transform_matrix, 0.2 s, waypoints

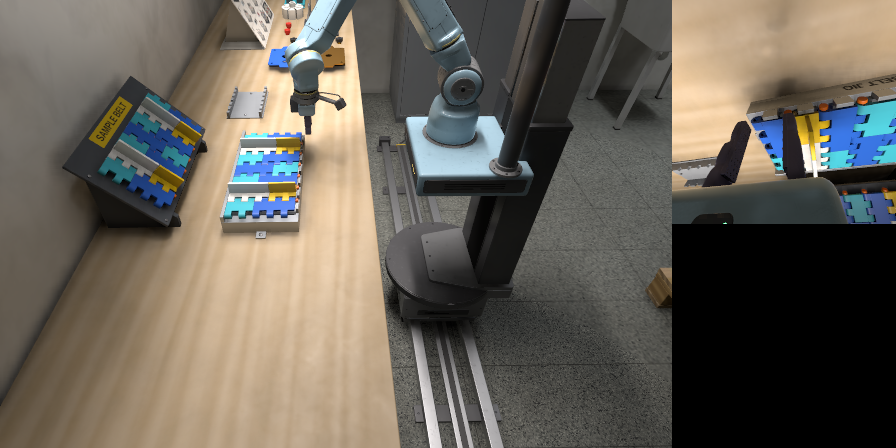R 488 116 92, 0 0 -100, -1 100 0, 39. Base. Camera 407 1194 738, 1 -73 -68, -100 0 -1
matrix: -1.000 -0.011 -0.001 0.488 -0.011 1.000 0.002 0.116 0.000 0.002 -1.000 0.092; gripper: 0.039
base: 0.000 0.000 0.000

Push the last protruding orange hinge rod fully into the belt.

matrix: -1.000 -0.012 0.000 0.489 -0.012 1.000 0.003 0.156 0.000 0.003 -1.000 0.138
